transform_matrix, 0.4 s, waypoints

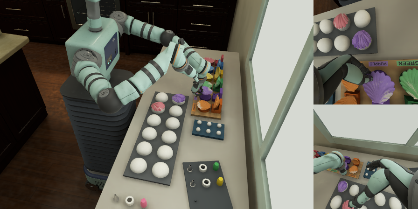R 496 -168 1201, -28 66 -70, 88 -10 -46, 81, tips 13 -13 101, 18 92 102, 3 92 104. L 574 58 935, 44 46 -77, 59 49 64, 1, tips 13 -31 105, 18 -43 106, 4 -45 105. Base. Camera 559 -1072 1811, -16 73 -66, 98 21 -1
right matrix: 0.372 0.884 -0.283 0.496 0.745 -0.102 0.659 -0.168 0.554 -0.456 -0.697 1.201; gripper: 0.081; thumb: 0.013 -0.013 0.101; index: 0.018 0.092 0.102; middle: 0.003 0.092 0.104
left matrix: -0.673 0.591 0.445 0.574 0.738 0.490 0.464 0.058 0.056 0.640 -0.766 0.935; gripper: 0.001; thumb: 0.013 -0.031 0.105; index: 0.018 -0.043 0.106; middle: 0.004 -0.045 0.105
base: 0.000 0.000 0.000

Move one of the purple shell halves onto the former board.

right matrix: 0.372 0.883 -0.286 0.496 0.746 -0.101 0.658 -0.167 0.553 -0.458 -0.696 1.200; thumb: 0.013 -0.014 0.101
left matrix: -0.672 0.592 0.446 0.575 0.739 0.488 0.465 0.059 0.058 0.642 -0.765 0.932; gripper: 0.000; thumb: 0.014 -0.037 0.103; index: 0.018 -0.043 0.105
